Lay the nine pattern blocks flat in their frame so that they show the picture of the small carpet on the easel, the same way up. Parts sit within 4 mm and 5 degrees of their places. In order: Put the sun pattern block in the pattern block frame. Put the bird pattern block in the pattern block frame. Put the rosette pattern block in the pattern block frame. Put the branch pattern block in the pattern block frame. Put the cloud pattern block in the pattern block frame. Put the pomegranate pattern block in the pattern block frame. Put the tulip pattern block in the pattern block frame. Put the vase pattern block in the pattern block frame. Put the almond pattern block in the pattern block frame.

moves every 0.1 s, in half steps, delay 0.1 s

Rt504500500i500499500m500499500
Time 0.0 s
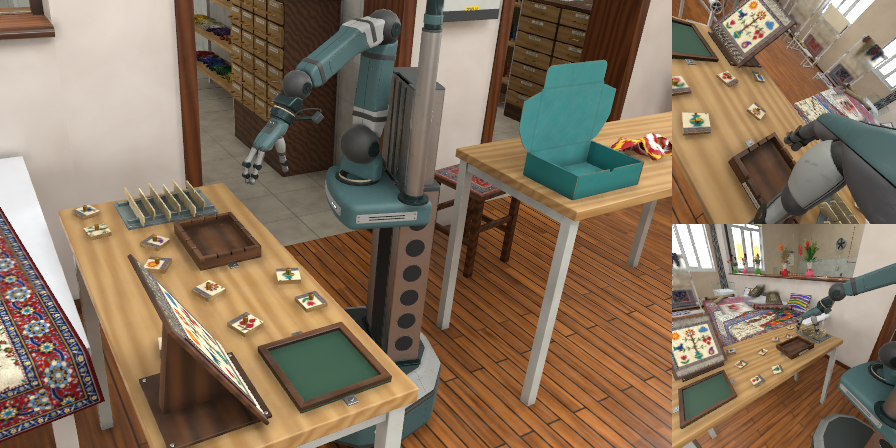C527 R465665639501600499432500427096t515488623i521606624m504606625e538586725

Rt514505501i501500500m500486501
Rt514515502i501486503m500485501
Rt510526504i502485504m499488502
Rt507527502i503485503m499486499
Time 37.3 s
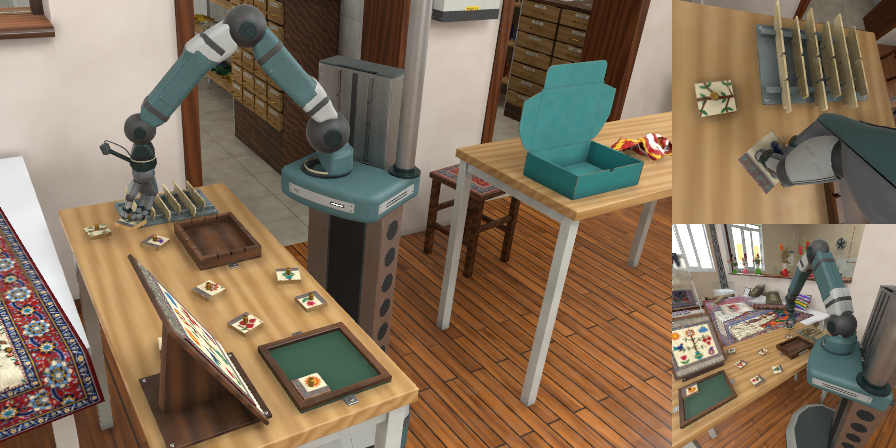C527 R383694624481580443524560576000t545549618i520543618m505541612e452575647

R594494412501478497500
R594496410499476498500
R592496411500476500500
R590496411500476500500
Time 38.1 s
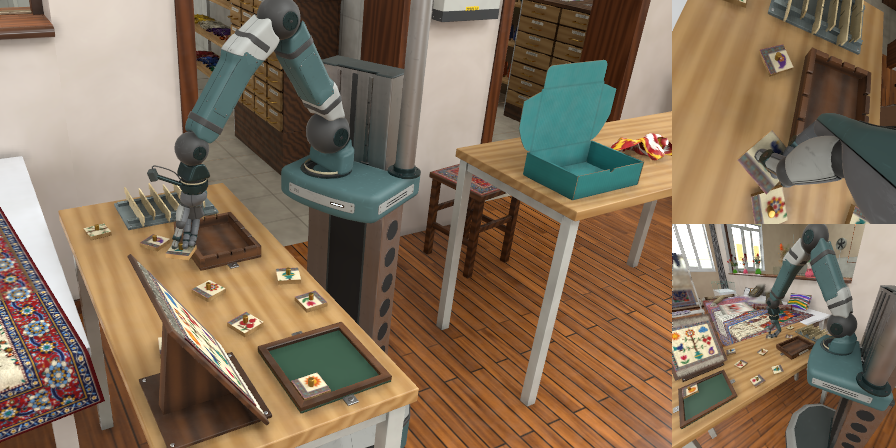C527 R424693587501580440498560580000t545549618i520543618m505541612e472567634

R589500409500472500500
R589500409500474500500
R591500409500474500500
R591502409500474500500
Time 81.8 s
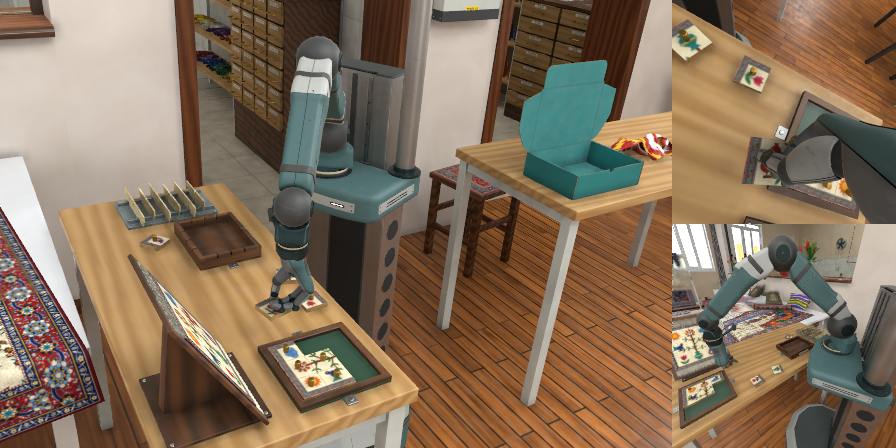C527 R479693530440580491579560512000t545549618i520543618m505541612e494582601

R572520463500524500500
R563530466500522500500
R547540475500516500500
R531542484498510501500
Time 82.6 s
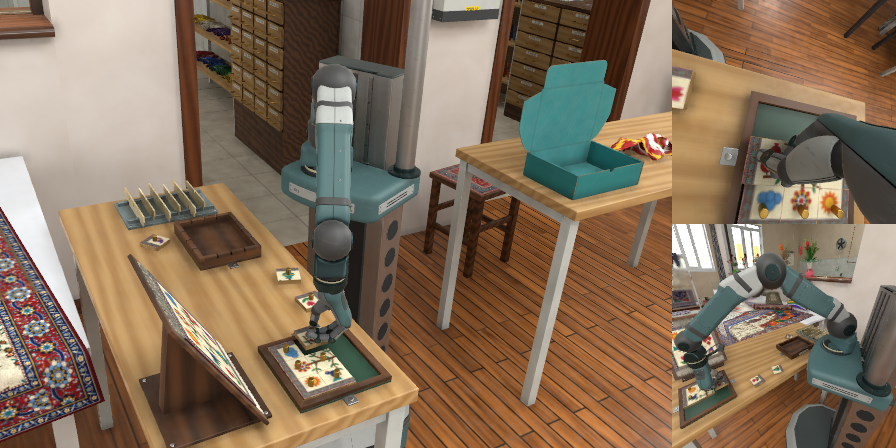C527 R496704522440580504580560495000t545549618i520543618m505541612e503594590

hold
hold
R497502499498500501500
R497506499496502499500
R497508499
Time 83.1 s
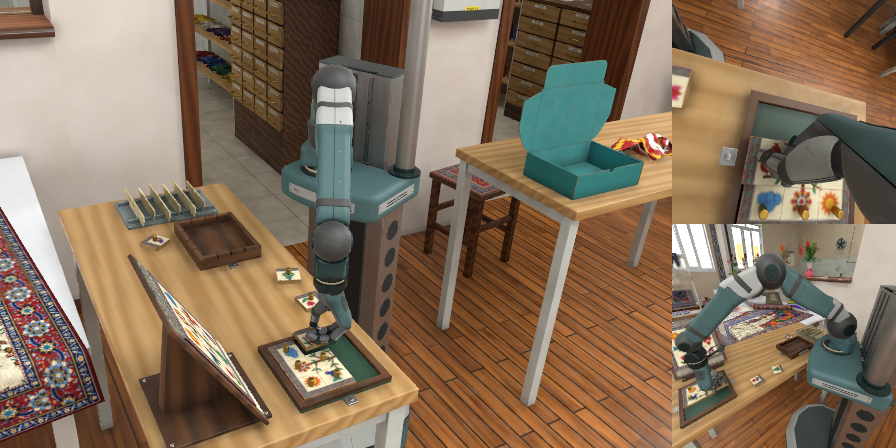C527 R496704522440580503580560495000t545549618i520543618m505541612e503594590

R499508498
R499506496
R498506494
R498508494
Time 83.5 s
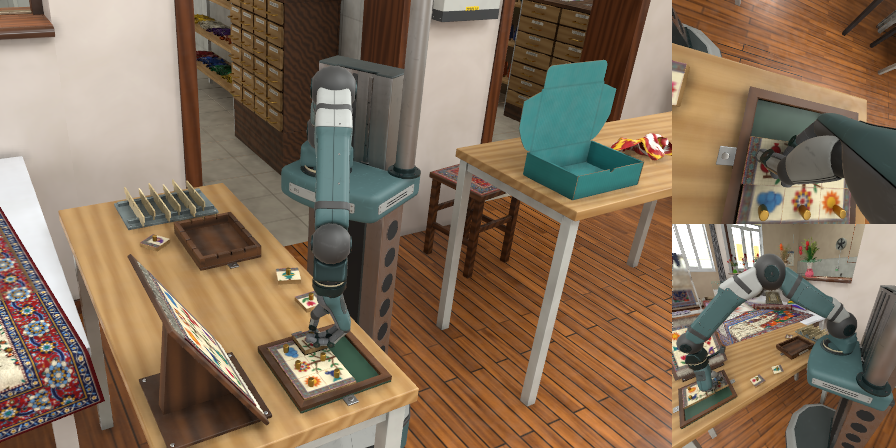C527 R496706521440580503580560493000t545549618i520543618m505541612e503595590

R499510496
R499510496500500500500
R497508499
hold
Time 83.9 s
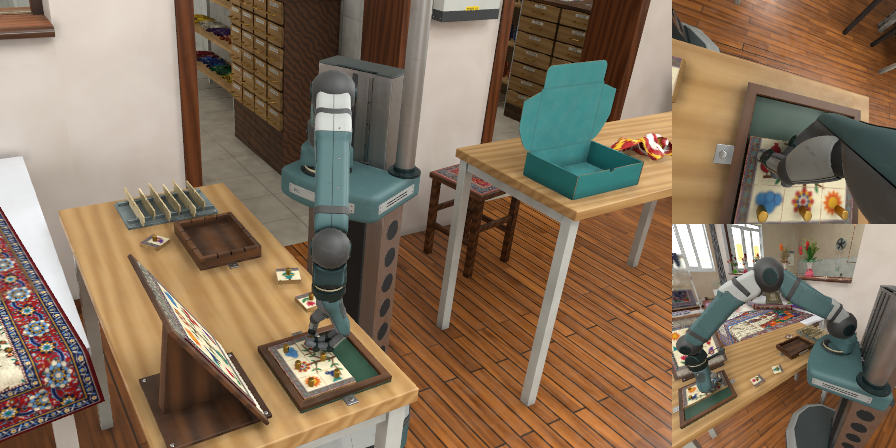C527 R496708520440580503580560493000t545549618i520543618m505541612e503597589

hold
hold
Rt502500499
R500500500
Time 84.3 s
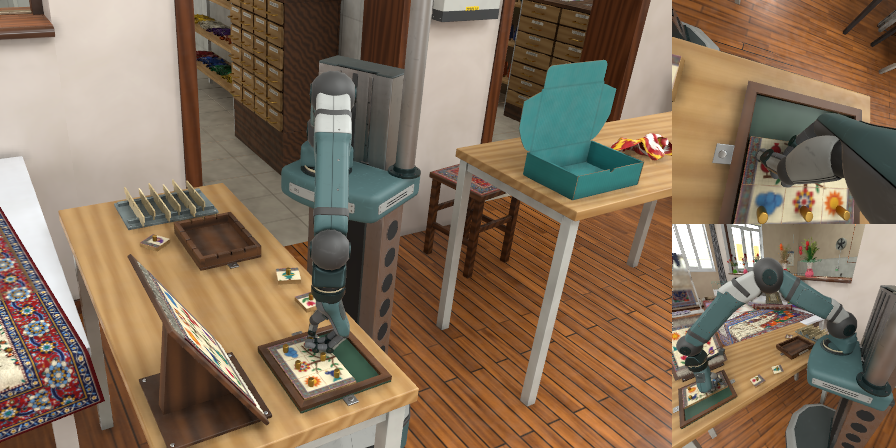C527 R495708520440580503580560493000t545549618i520543618m505541612e503597588

Rt502500500
Rt502500500
R500500500t503500499
Rt503501499
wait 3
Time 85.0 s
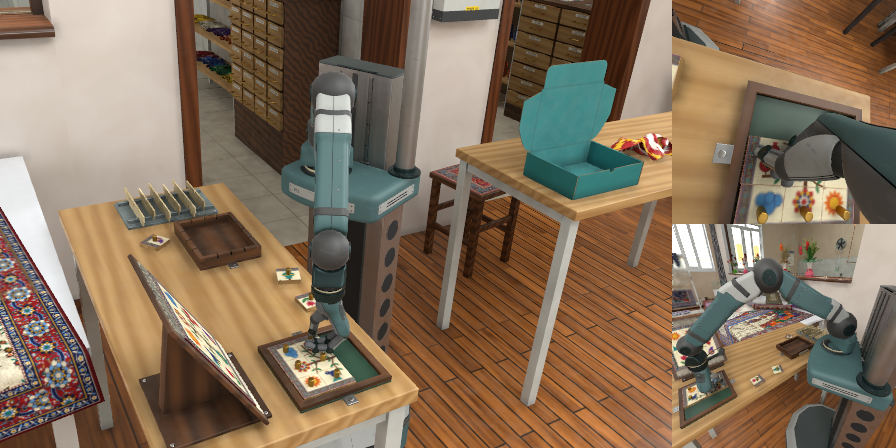C527 R495708520440580503580560493000t551550617i520543617m505541612e503597588

R499498498
R499492498
R499484498
R501476502500498500500
R500468515500490500500
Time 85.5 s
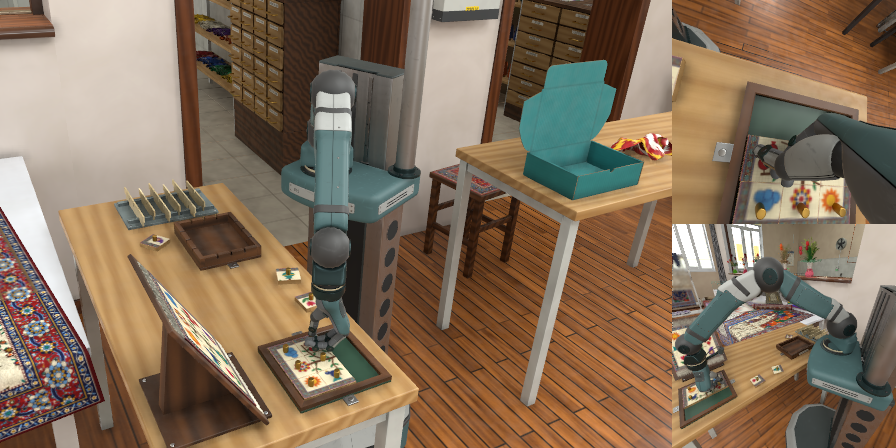C527 R495706520440580503580560493000t551550617i520543617m505541612e503596589

R504460532500480500500
R505464557500466500500
R507474577503456501500
R509484589503448501500
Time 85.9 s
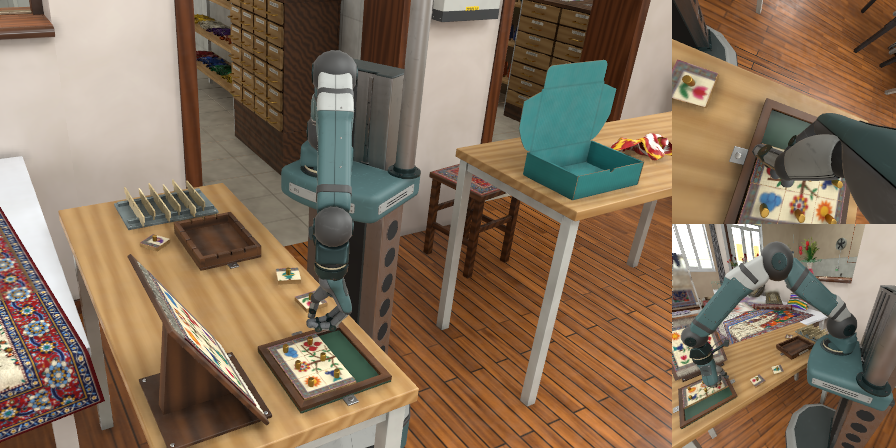C527 R496699528440580491579560508000t551550617i520543617m505541612e503588595

R508490594503446501500
R507498596503446501500
R506504594503446501500
R506510588503448501500
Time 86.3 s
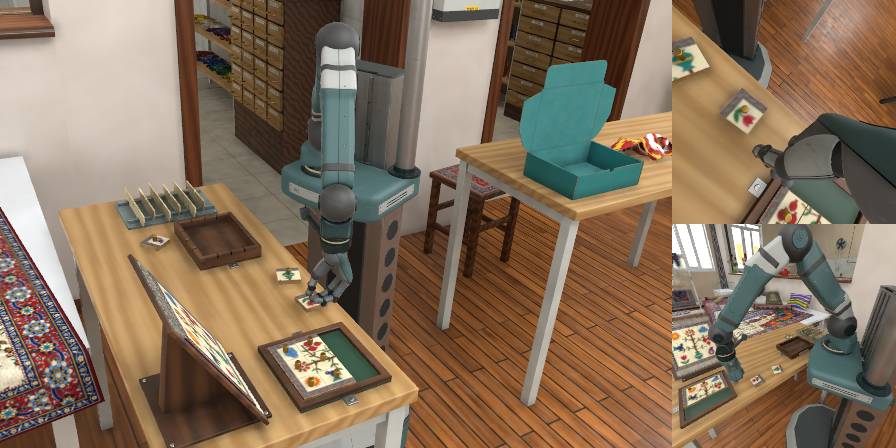C527 R498698547447580470570561538000t551550617i520543617m505541612e504576608

R504514580502454499500
R504518566502464499500
R501520550502474499500
R501520531502484499500
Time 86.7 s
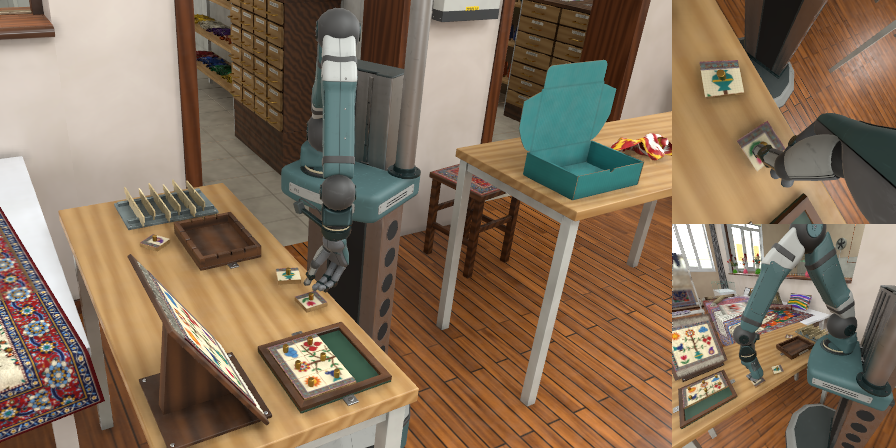C527 R499701562459580456555561558000t551550617i520543617m505541612e504570616

R500518515502492499500
R500512506
R500504500500500500500
R500500500
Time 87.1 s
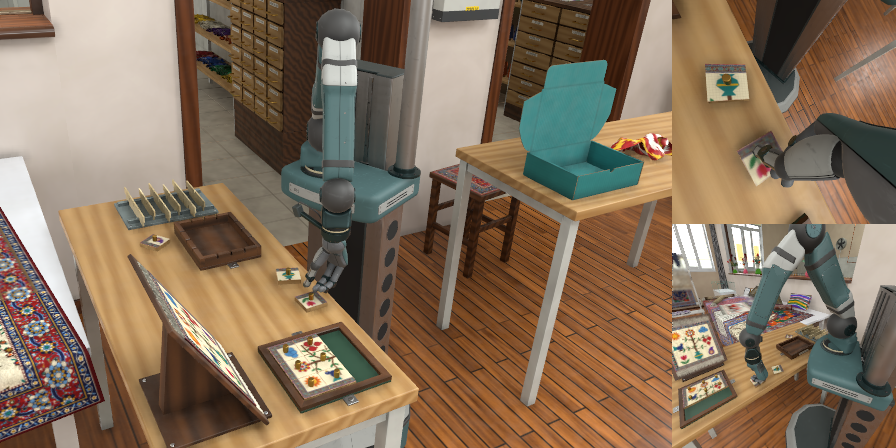C527 R499704565461580454551560561000t551550617i520543617m505541612e504570616

hold
R500502500
R499510498
R499520498
R499524498
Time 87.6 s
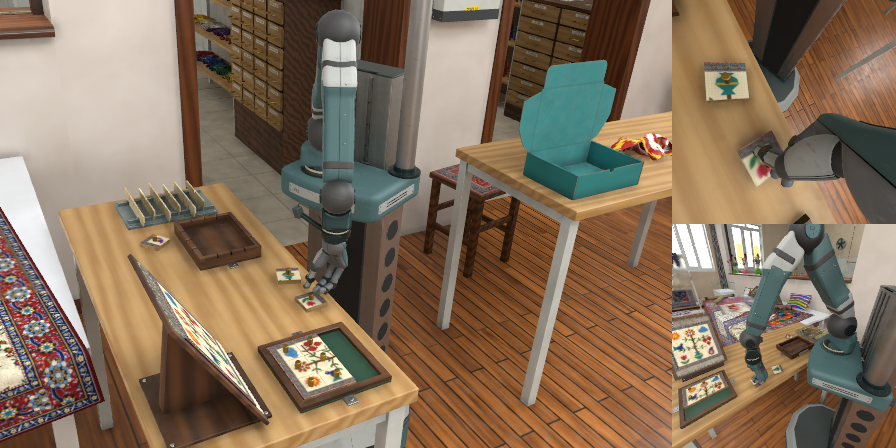C527 R499705565461580454551560561000t551550617i520543617m505541612e504570615

R500522500
R500516500
R500512500
hold
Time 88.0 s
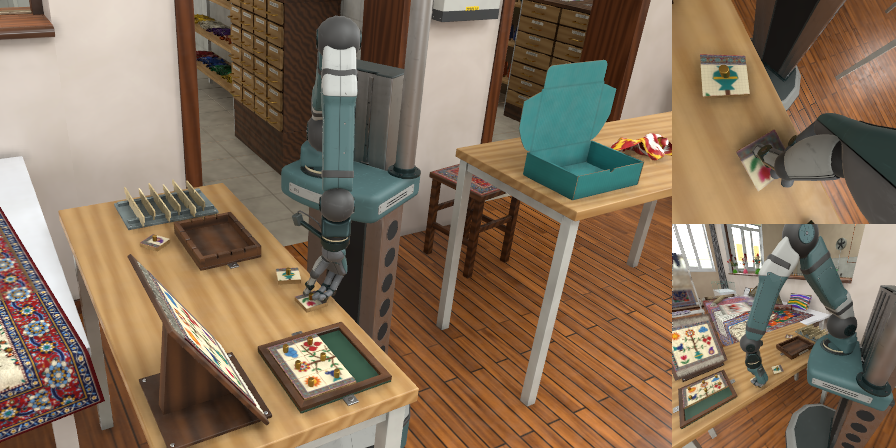C527 R499710564461580454551560561000t551550617i520543617m505541612e505573611

hold
hold
Rt496499501
hold
hold
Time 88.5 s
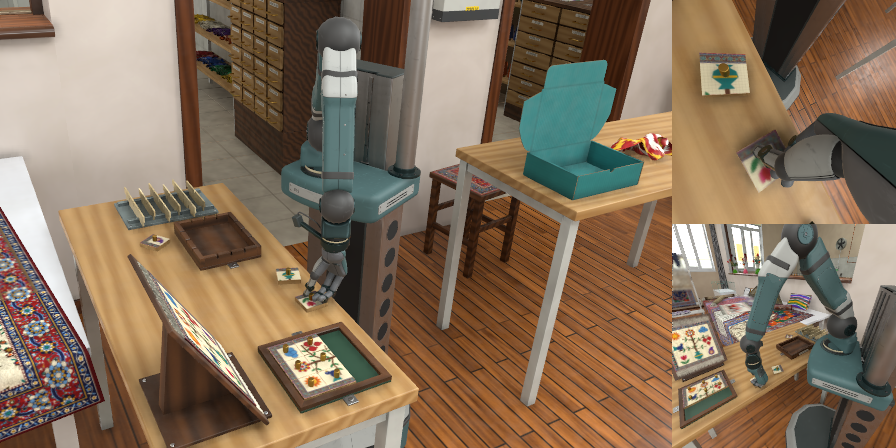C527 R499710564461580454551560561000t549550617i520543617m505541612e505573611

Rt497500501
Rt496500501
Rt496500501
hold
hold
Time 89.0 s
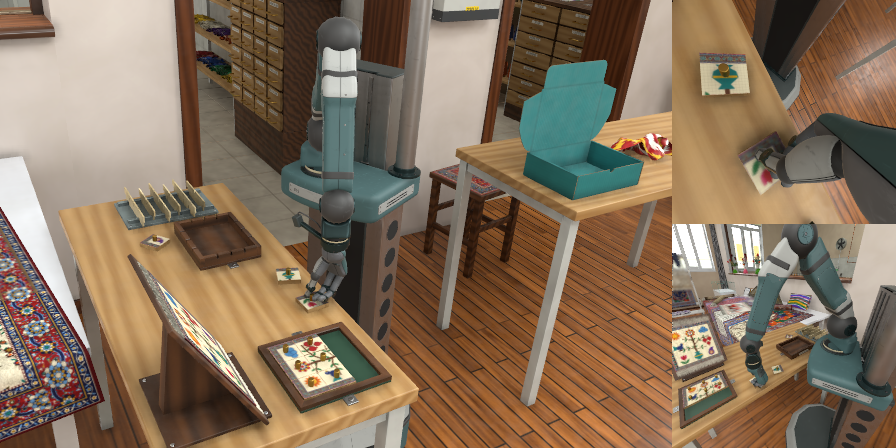C527 R499710564461580454551560561000t545549618i520542617m505541612e505573611

hold
R500490500
R502478499
R504460492500506500500
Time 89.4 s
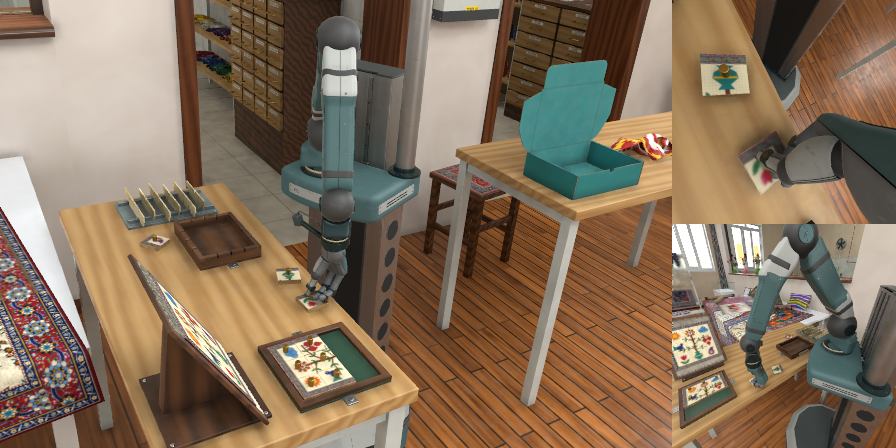C527 R499709564461580454551560561000t545549618i520543618m505541612e505573611

R507448481500514500500t497501500
R513448460500526500500
R520454442500536500500
R522464430500544500500
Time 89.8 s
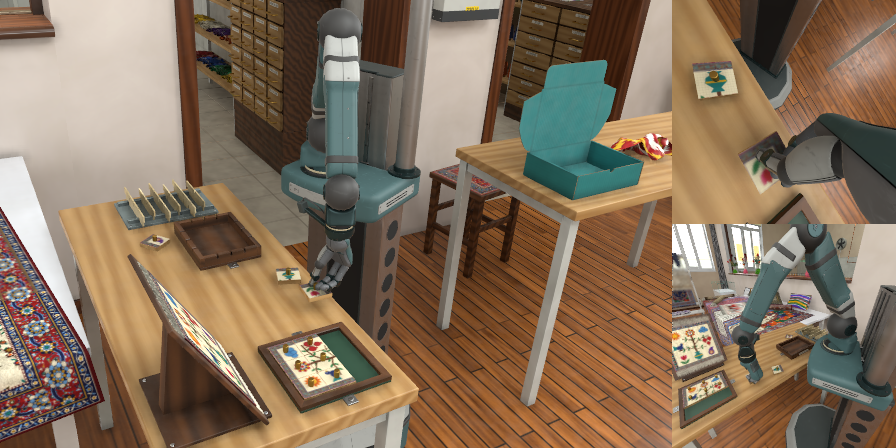C527 R501699559455580459559560554000t545550618i520543618m505541612e505570616

R524474428500550500500
R524482428500552500500
R523486426500552500500
R521490426500554500500
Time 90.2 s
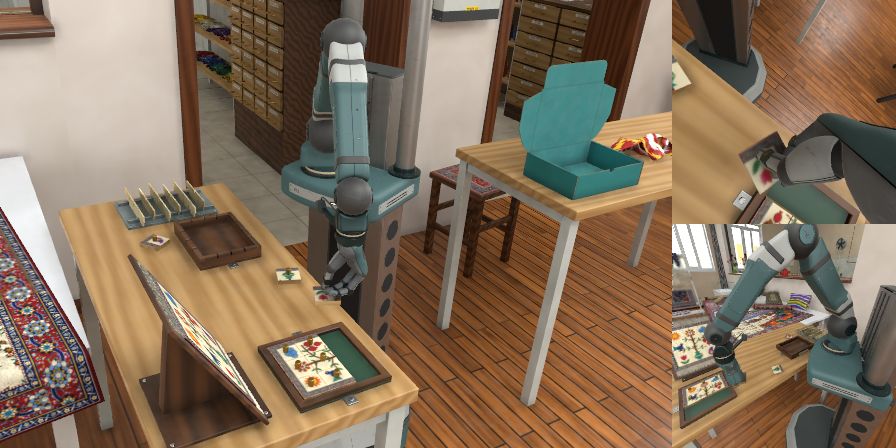C527 R506694545444580478574560530000t545550618i520543618m505541612e507574610

R522494428498554501500
R522498428498554501500
R520500429498554501500
R520504429500554500500
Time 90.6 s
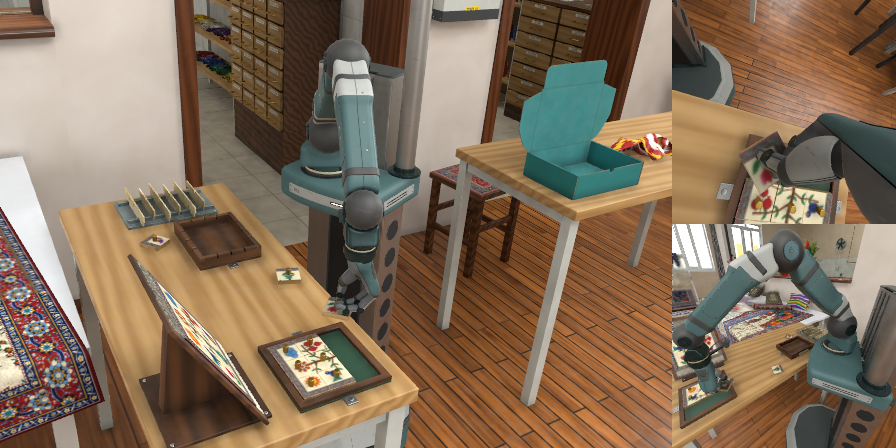C527 R510692530440580502580560499000t545550618i520543618m505541612e509583600

R518508431498556501500
R518512431498556501500
R519516433498554501500
R518522438498550501500
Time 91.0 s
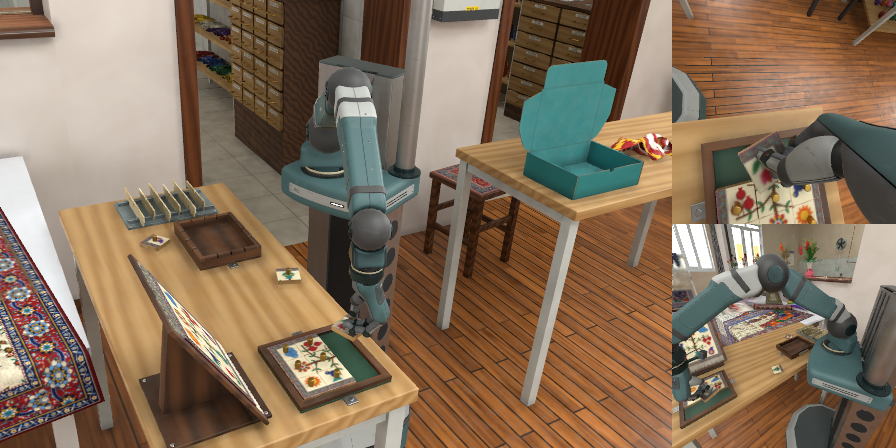C527 R515694517445580525573560468000t545550618i520543618m505541612e511595590

R517526447498546501500
R512530458498536501500
R508532470498526501500
R503530484500514500500
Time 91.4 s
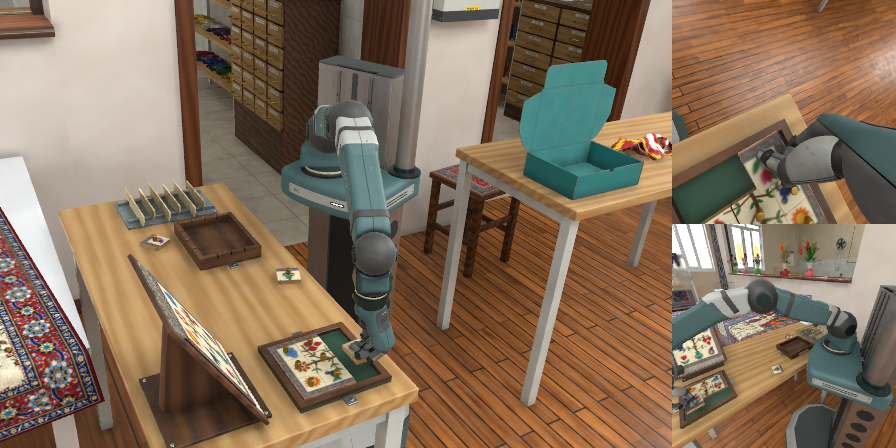C527 R519700507455580540560560447000t545550618i520543618m505541612e512610582

R502522493500506500500
hold
R500502500
hold
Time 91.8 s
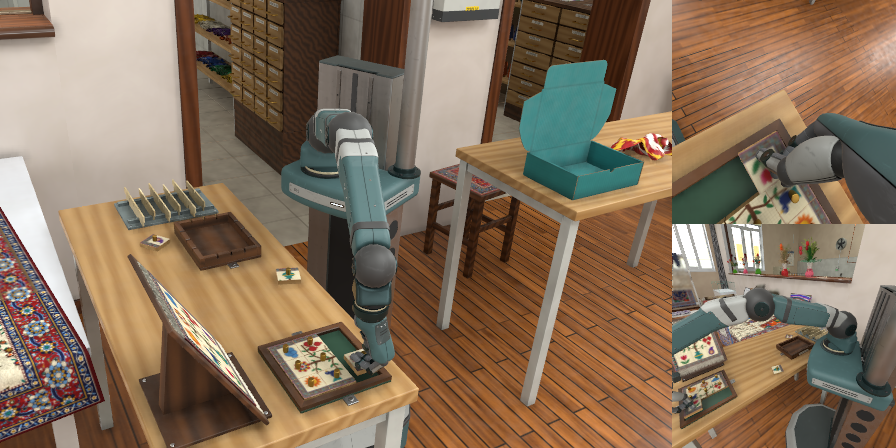C527 R519704506457580542557560444000t545550618i520543618m505541612e512616580

hold
R499504498497496499500
R499508498496492499500
R497508499
R499508498500498500500
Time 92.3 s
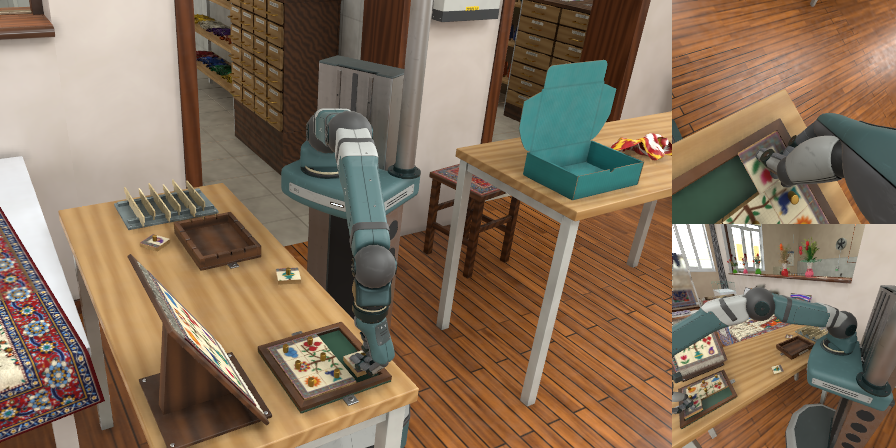C527 R519705505456580540559559445000t545550618i520543618m505541612e512615580

R498508494
R498506494
R497508497
R499508496
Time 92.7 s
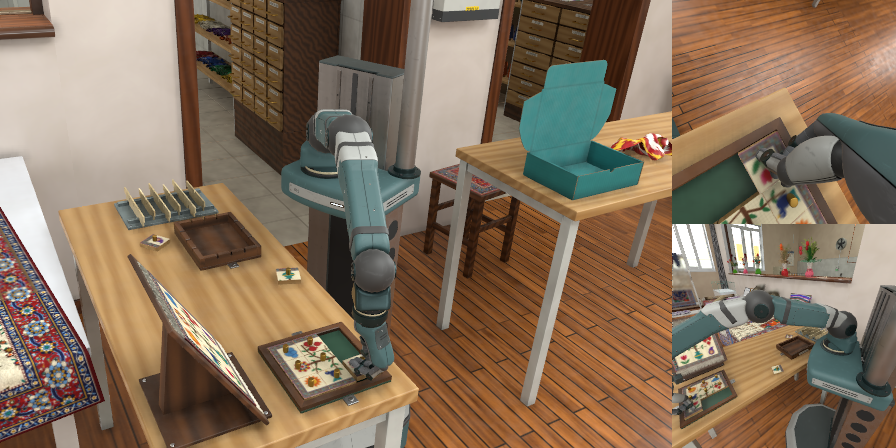C527 R519707504456580540559560446000t545550618i520543618m505541612e512617580

R499510496
R499508498
R499504498
hold
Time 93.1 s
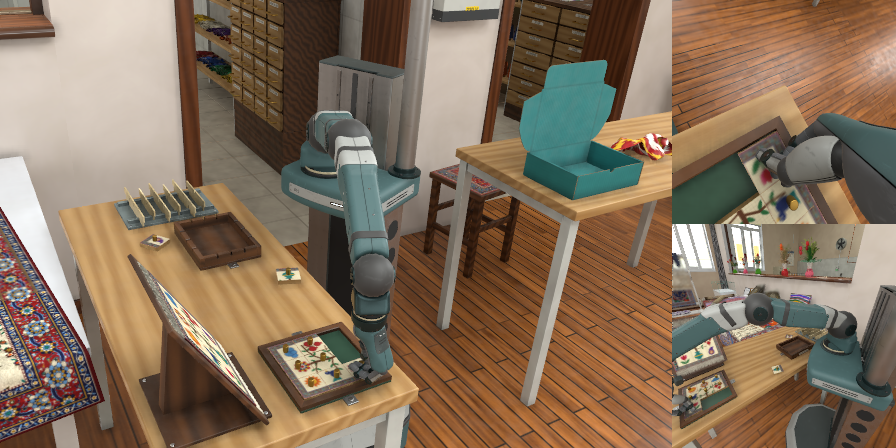C527 R519708504456580540559560446000t545550618i520543618m505541612e512619579

hold
Rt502501499
R498500501
Rt502501499
Rt502500499
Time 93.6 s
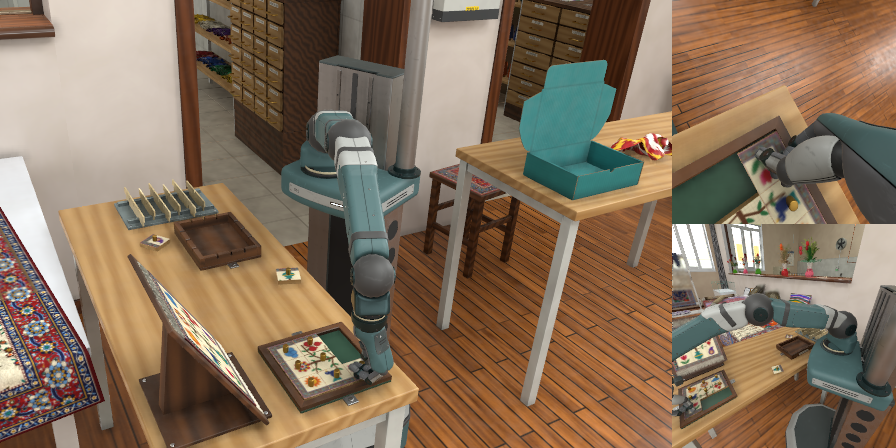C527 R519709504456580540559559446000t547550617i520542617m505541612e512620579

Rt503500499
R500500500t503500499
hold
hold
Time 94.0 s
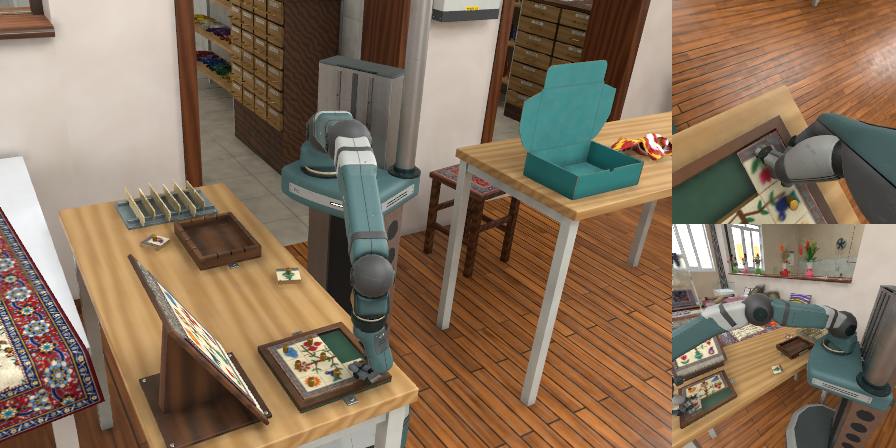C527 R519709504456580540559560446000t550550616i520542617m505541612e512620579

hold
R499496498
R497492499
R497484499
R497476503
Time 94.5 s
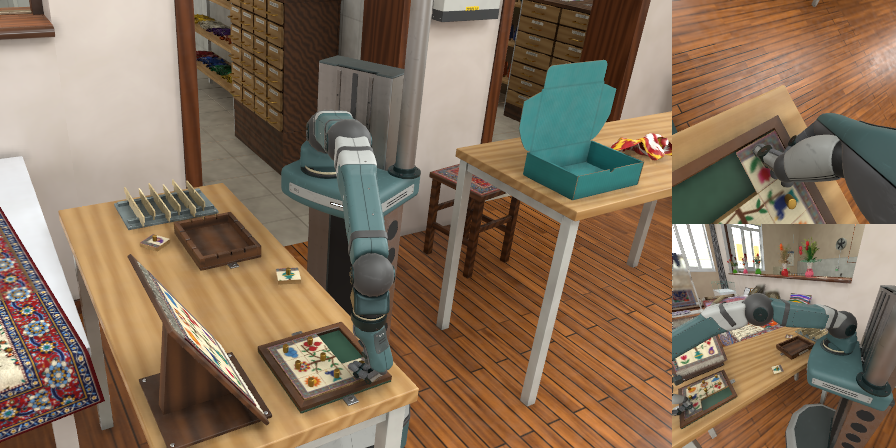C527 R518708503456580540559560446000t551550616i520542617m505541612e512620579

R492468521500494500500
R482466543500488500500
R471468570500480500500
R463476591500474500500
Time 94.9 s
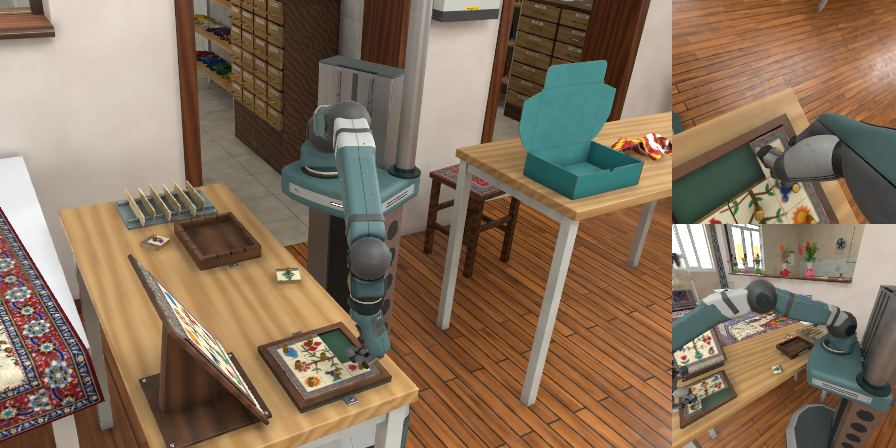C527 R516701509453580537562559449000t551550616i520542617m505541612e511610582

R459484603502470499500
R458488607503468501500
R459492609503468501500
R457494610502470499500
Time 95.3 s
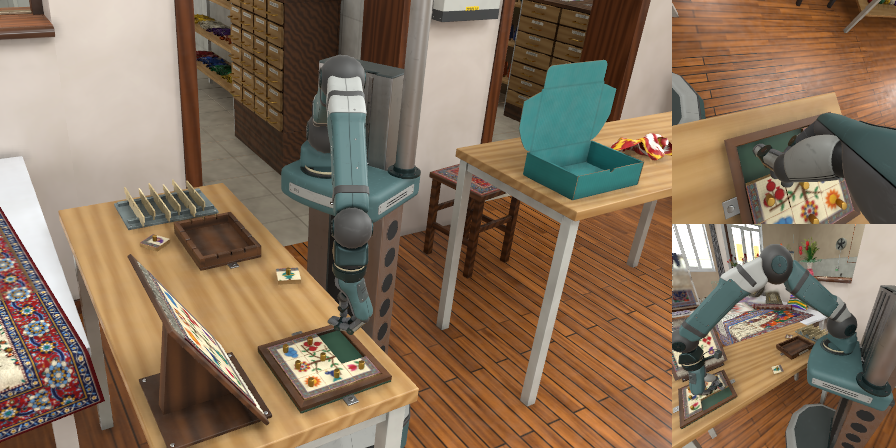C527 R507698530446580525572560464000t551550616i520542617m505541612e507590594

R457498610502472499500
R457500610502472499500
R457502610503472501500
R457502610502474499500
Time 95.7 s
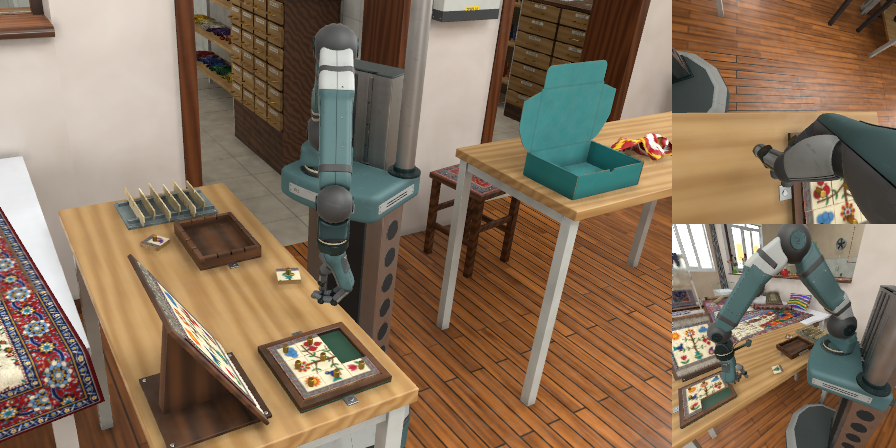C527 R497698552442580514577560480000t551550616i520542617m505541612e503576607

R455506610502476499500
R456508608502478499500
R458510601502482499500
R461512592502484499500
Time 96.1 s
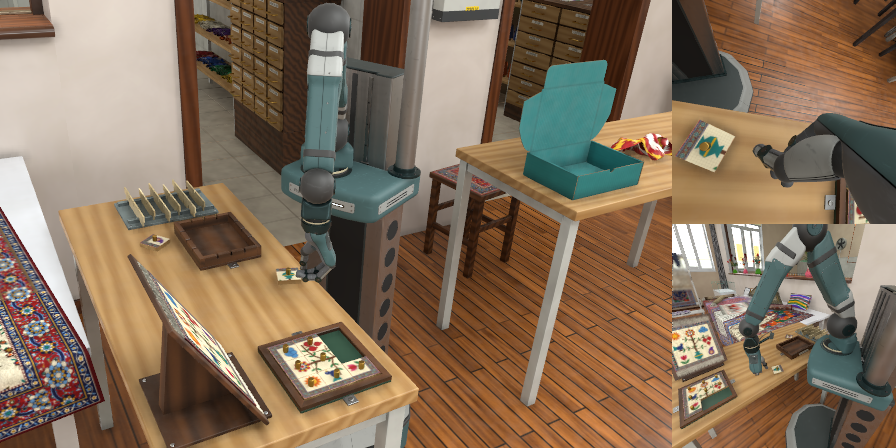C527 R487699574440580503580560493000t551550616i520542617m505541612e499568619

R469516575502488499500
R476518558502492499500
R486518536
R493516519
